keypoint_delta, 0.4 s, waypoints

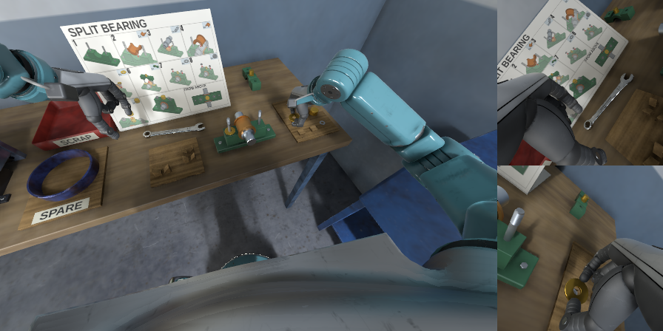R 148 372 413, 0 100 0, -12 0 99, 16, tips 17 24 107, 18 67 108, 6 44 64. L -293 267 288, 0 100 0, -1 0 -100, 40, tips 16 -9 124, 15 -84 126, 6 -43 74. Base. Camera 448, 0 85 53, 100 0 0

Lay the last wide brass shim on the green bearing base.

R423456498505500516496501484t500502498i500496498m500500498 L500500500500500504500500495t500500500i500500500m500500500 B500500500
